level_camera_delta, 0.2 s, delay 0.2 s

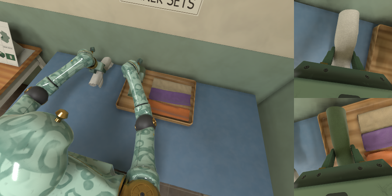R -30 748 600, 11 91 39, 97 -1 -25, 48. L -270 749 674, 12 90 42, 97 -1 -25, 47. Base. Camera 874, 4 85 53, 100 -5 0

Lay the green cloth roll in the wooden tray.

R499503500500500500495 L500500500500500500495 B500500500
